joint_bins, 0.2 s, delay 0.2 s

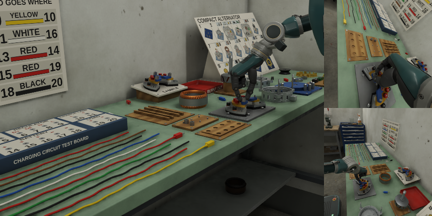R joints 53 77 -74 107 94 -40 -29, 465 -268 57, -1 -1 -100, 65 76 -1, 1, tips 15 35 124, 16 58 125, 6 44 65, -10 41 58, -21 40 53. Torso joints 764. Base. Camera -178 815 368, 66 -71 -27, -74 -67 -4

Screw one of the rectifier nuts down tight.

120 128 133 144 61 113 227 0 128 128 128 128 128 128 128 129 127 128 128 128 128 128 128 128 128 128 128
